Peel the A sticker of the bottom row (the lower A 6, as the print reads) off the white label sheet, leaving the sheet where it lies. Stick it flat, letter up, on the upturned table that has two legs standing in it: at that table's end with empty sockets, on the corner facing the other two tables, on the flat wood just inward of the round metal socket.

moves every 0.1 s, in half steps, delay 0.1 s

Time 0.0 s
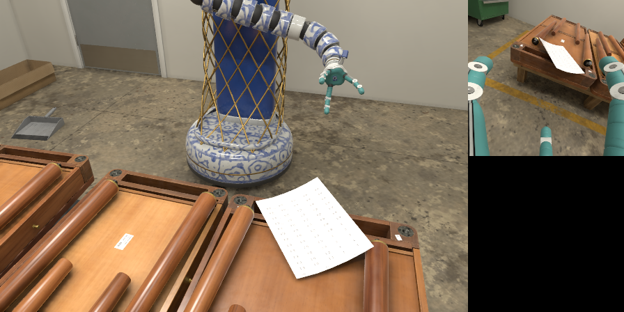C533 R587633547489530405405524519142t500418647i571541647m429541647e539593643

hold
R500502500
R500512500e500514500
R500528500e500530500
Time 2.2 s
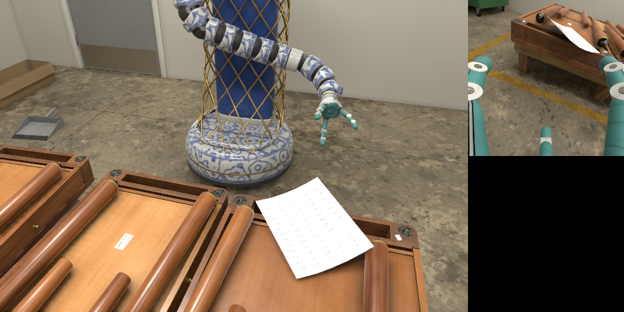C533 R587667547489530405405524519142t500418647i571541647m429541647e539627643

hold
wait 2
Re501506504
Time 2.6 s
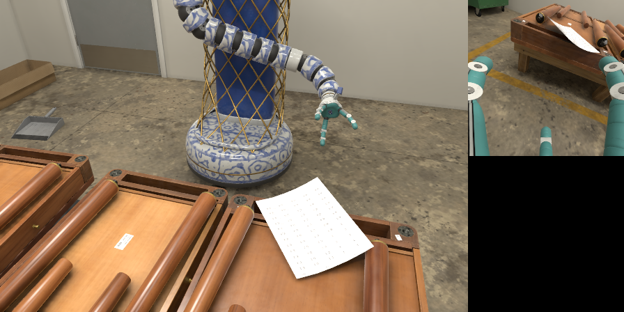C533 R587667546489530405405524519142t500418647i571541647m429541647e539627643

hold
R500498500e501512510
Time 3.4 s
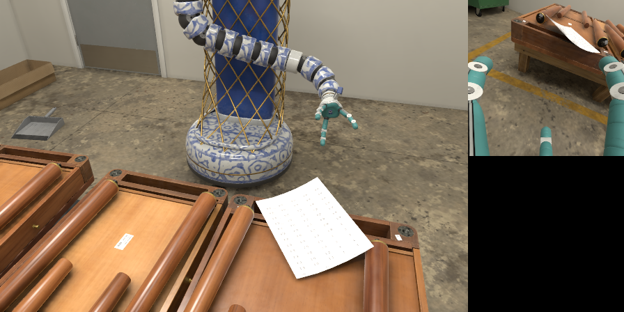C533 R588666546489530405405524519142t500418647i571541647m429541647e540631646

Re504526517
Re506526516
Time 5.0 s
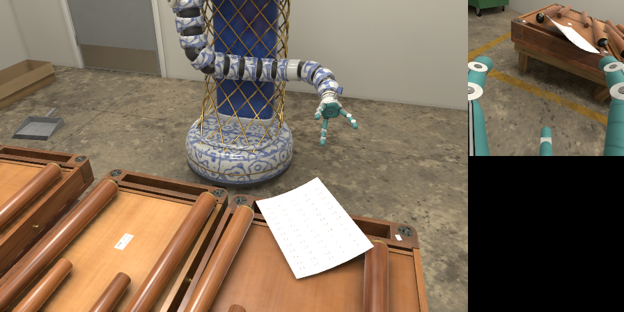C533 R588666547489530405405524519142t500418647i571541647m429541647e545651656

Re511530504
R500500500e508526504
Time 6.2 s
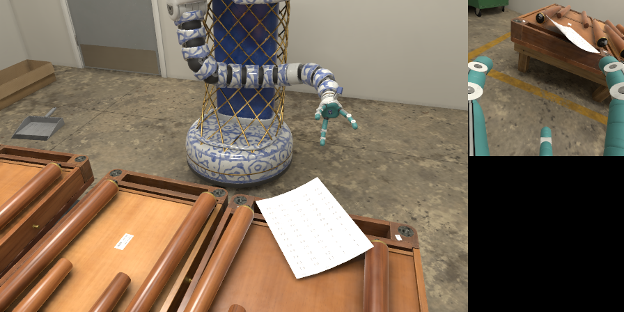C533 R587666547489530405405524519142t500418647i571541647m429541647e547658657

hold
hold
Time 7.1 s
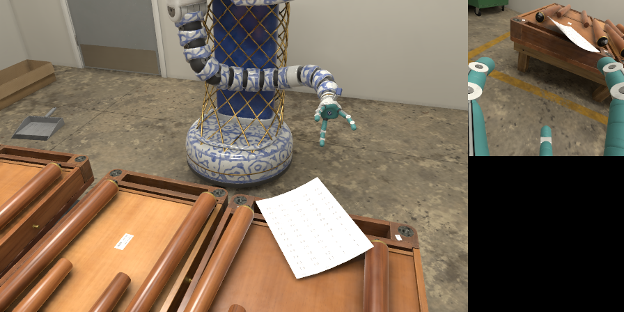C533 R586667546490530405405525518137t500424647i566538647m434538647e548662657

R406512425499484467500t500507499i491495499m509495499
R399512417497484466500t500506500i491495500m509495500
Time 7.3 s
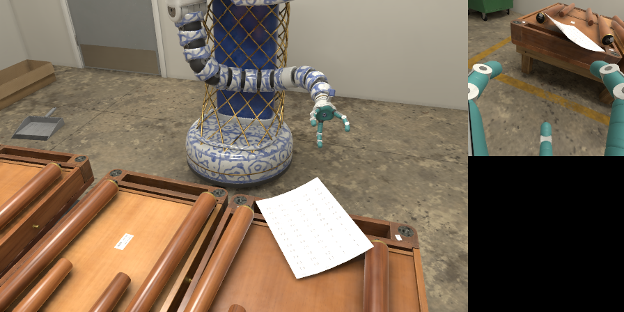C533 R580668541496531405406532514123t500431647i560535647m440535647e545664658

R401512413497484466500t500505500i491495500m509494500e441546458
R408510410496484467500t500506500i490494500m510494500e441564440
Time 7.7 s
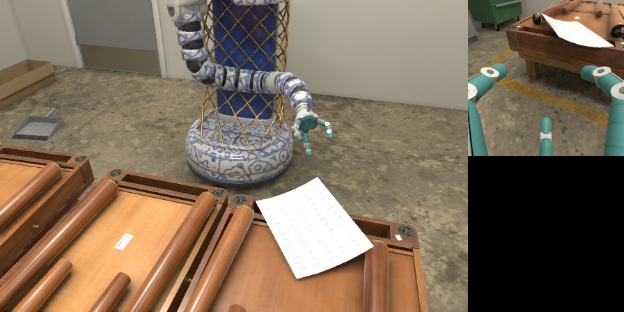C533 R566671528509530405412548507101t500438647i549528647m451528647e536665655

R429500390496482464500t500508500i490494500m510494500e446530407
R437502391496484464500t500508500i490494500m510494500e447524403
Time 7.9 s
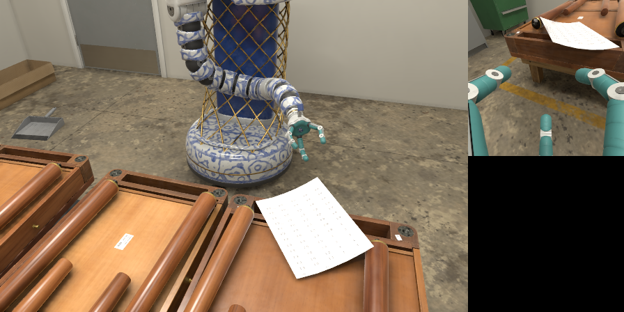C533 R560671519517528406418557502089t500443647i543525647m457525647e532671648

R453500388496484467500t500508500i490494500m511494500
R468502384497484469500t500508500i489494500m511494500
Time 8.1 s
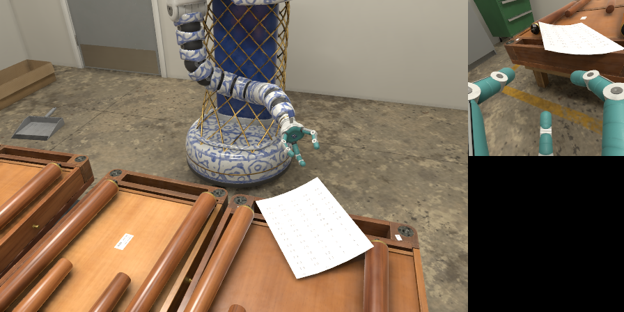C533 R554671507525524406425566497073t500449647i536521647m464520647e525674636

R486504378499488477500t500511500i490494500m509495500
R500504382t500512500i495497500m505497500
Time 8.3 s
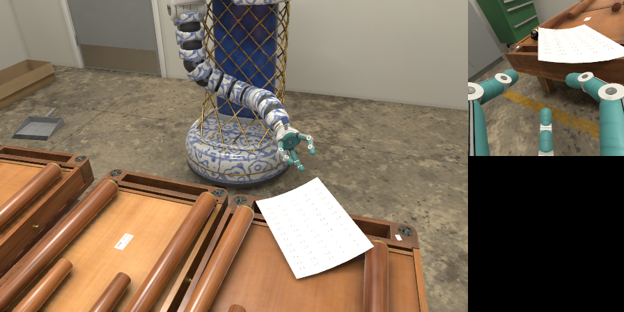C533 R552671497530521407431572494060t500454647i530517647m471517647e521676625

R509504414t500512500i496498500m503498500
Rt500506500
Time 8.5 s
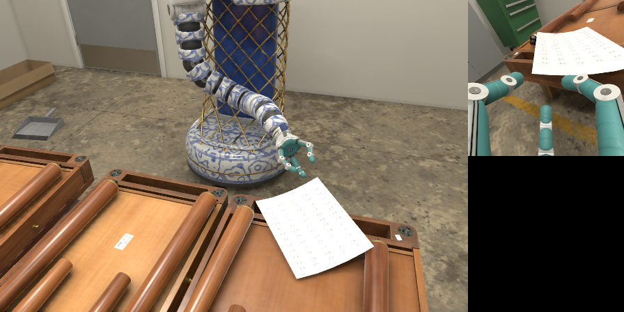C533 R553671488531521407432573493052t500462647i528516647m473516647e519677616

Rt500507498i489494496m511494496
Rt500505500i499500500m501500500
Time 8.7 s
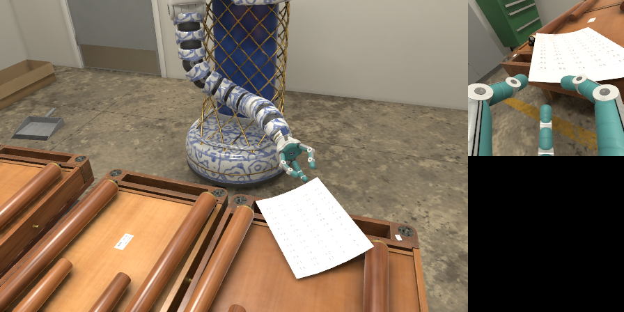C533 R553672486532521408432573493046t500466647i525514646m475514646e519677614

Rt500507498i493496497m508496497
Rt500502501i505503502m495503502
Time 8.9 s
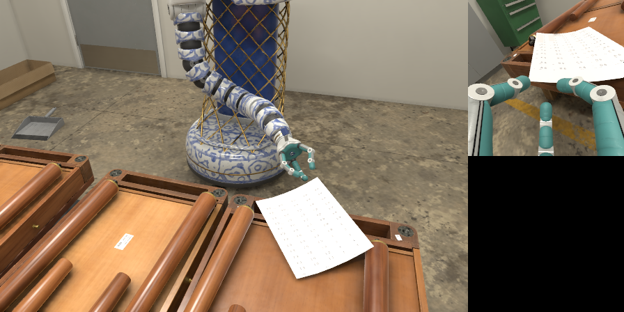C533 R553672486532521408432573493039t500470646i522513646m478513646e519677614

Ri504502501m496502501
hold
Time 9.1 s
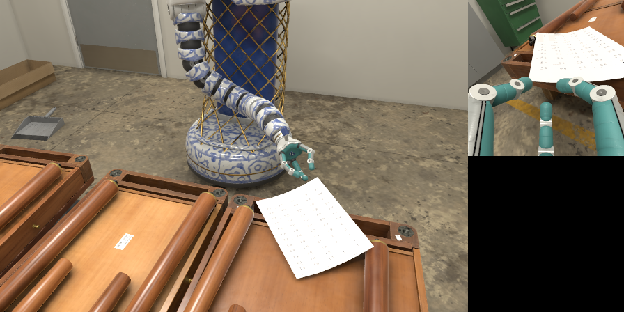C533 R553672486532521408432573493041t500470646i524514646m476514646e519677614

R504498502
hold
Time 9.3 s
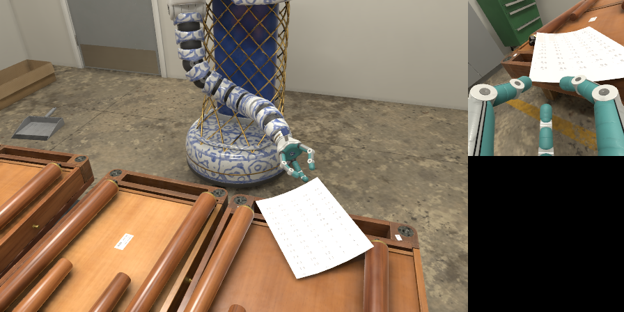C533 R553672486532521408432573493044t500470647i525515646m475515646e519677614

hold
hold
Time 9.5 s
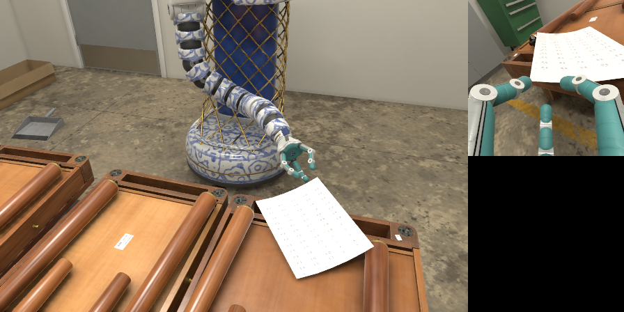C533 R554672486532521408432573493044t500470647i526515647m474515647e519676614

hold
Rt500504500i492495501m509495501
hold
Rt500503500i491495501m510494500
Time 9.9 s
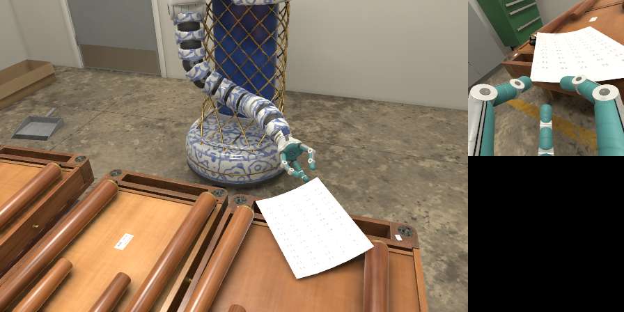C533 R554672487532521408432573493042t500471647i525514647m475514647e519676614

Ri492495499
Ri494497499
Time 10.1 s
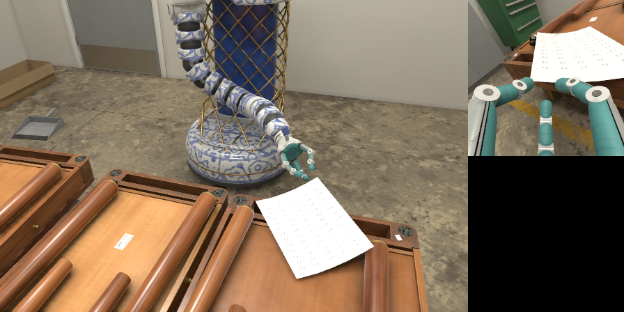C533 R554672487532521408432573493031t500474647i519511648m482511648e519676614

hold
hold
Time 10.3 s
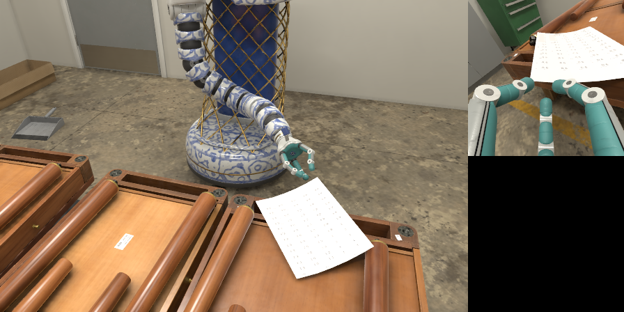C533 R554672487532521408432573493024t500474647i514508647m485509647e519676614

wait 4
R498498501
hold
hold
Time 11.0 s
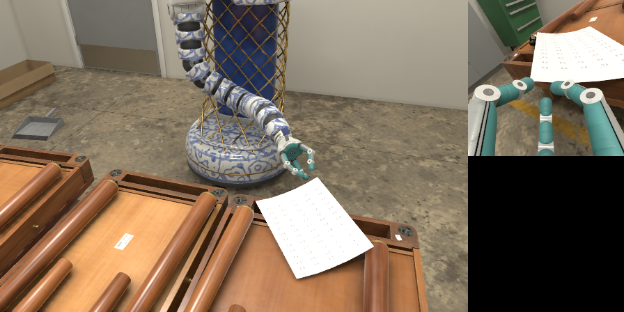C533 R554672487532521408432573493024t500474647i513508647m485509647e519676614

R500500500
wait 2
R506500476
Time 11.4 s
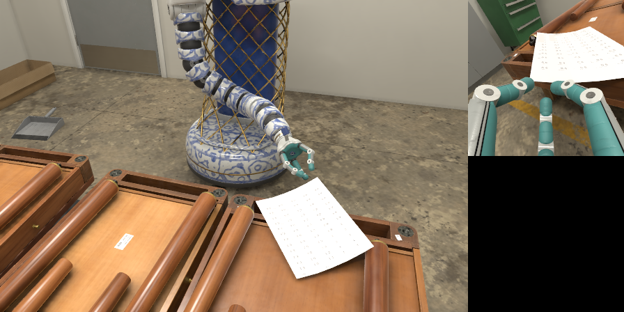C533 R554672486532521408432573493024t500474647i513508647m485509647e519676614

R514502452498500501500
R520502431
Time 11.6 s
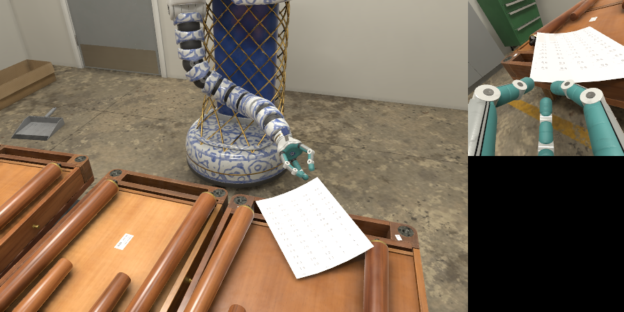C533 R554672486532521408432573493024t500474647i513508647m485509647e519676613

R522502424500500503500
R525504424
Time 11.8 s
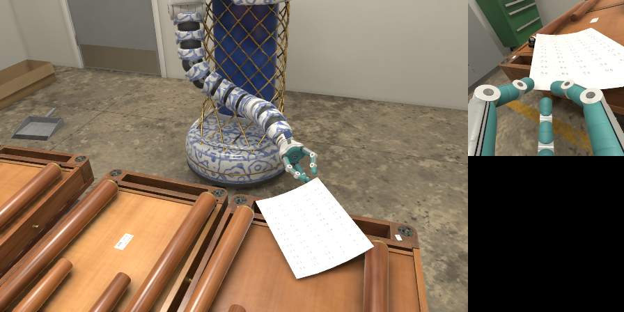C533 R555672480532521408432573493024t500474647i513508647m485509647e518676608

R522502427
R516500447
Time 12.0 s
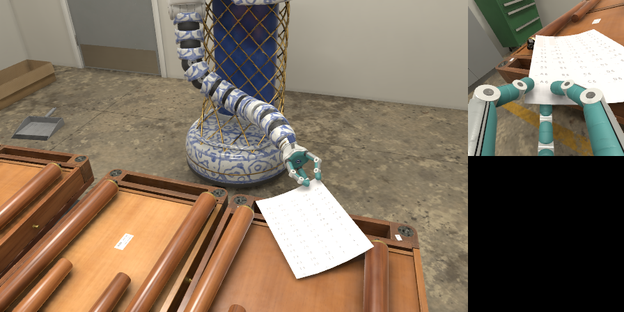C533 R558673472531522408431572493024t500474647i513508647m485509647e517674597

hold
hold
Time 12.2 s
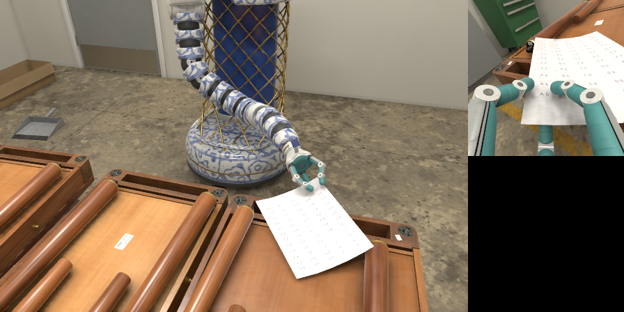C533 R559673468531522407431572493024t500474647i513508647m485509647e516674595

hold
hold
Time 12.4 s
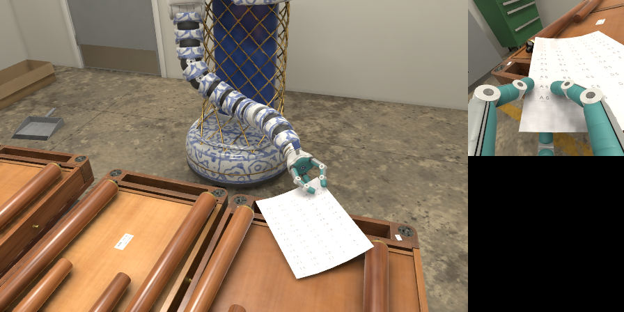C533 R559673467532522408431572493024t500474647i513508647m485509647e516673593

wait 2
R503500500
R506502500
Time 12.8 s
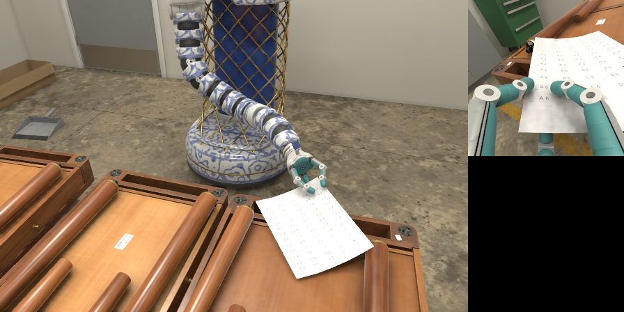C533 R559673467532522408431572493024t500474647i513508647m485509647e516673593

R506502500
hold
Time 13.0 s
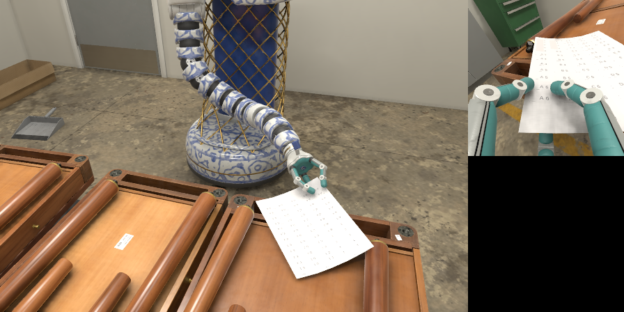C533 R560673467532522408431572493024t500474647i513508647m485509647e516673593

hold
hold
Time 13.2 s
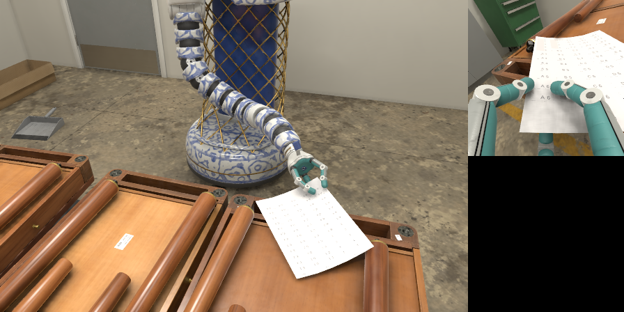C533 R560673467532522408431572493024t500474647i513508647m485509647e516673593

Rm512493494
hold
Rm511494495
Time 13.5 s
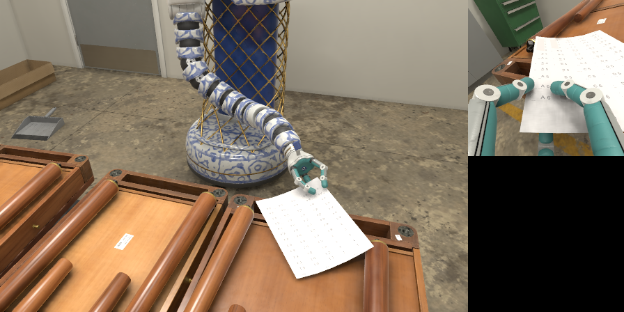C533 R560673467532522408431572493018t500474647i513508647m493504643e516674593

Rm509495495
Rm509495495
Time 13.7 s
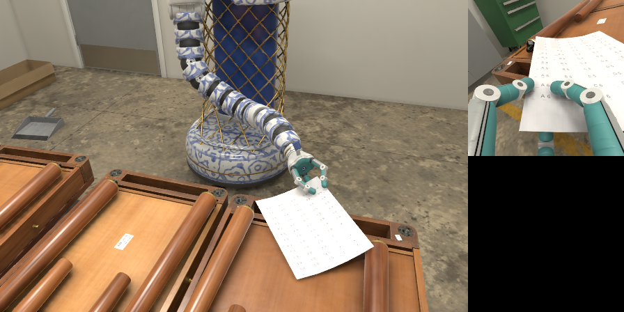C533 R560673467532522408431572493016t500474647i514507647m495503642e516674593

Rm509495494
Rt500500499i498501499
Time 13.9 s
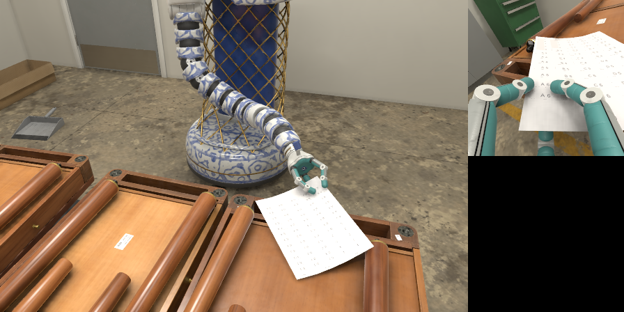C533 R560673467532522408431572493015t500473647i515507647m497502642e516674593

Ri496502499
Rt500501499i494503499
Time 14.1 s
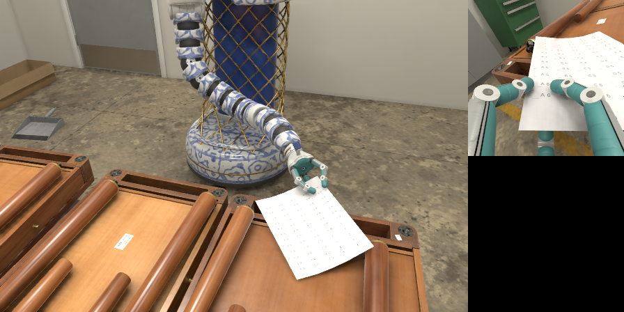C533 R560673467532522408431572493015t500473647i515507647m497501641e516674593

Rt500502499i493504499
hold
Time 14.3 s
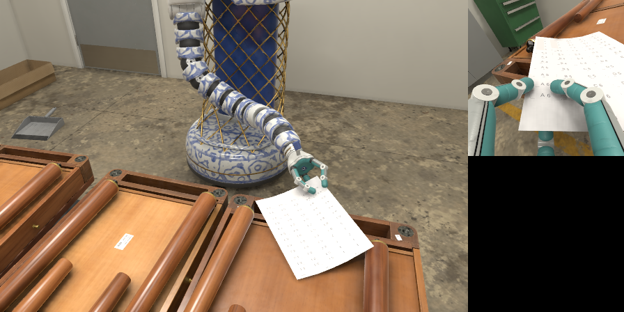C533 R560673467532522408431572493015t500473646i515507647m497501641e516674593

hold
Rt500496500i497499500m498501502
